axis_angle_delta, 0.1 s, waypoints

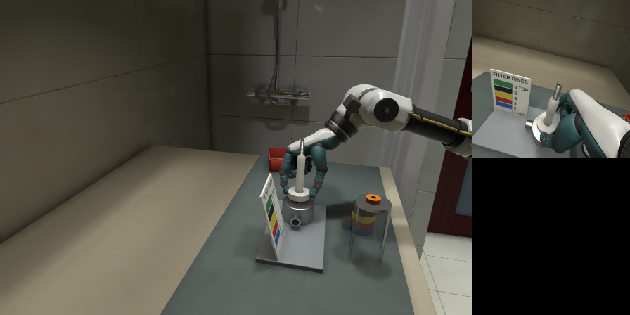R 576 -297 84, 17 40 -90, 92 -39 0, 24, tips 15 19 124, 15 72 126, 6 45 62, -10 43 56, -22 42 51. Base. Camera 718 346 410, -2 -93 -37, -100 2 -1

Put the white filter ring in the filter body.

position: 0.0 0.0 -1.0; rotation: -0.31 -0.47 -0.83 0.6; gripper: 0.9; thumb: 0.1 1.6 -0.3; index: 0.1 -1.5 -0.3; middle: 0.0 0.0 0.0; ring: 0.0 -0.1 0.0; little: 0.0 0.0 0.0
base: 0.0 0.0 0.0
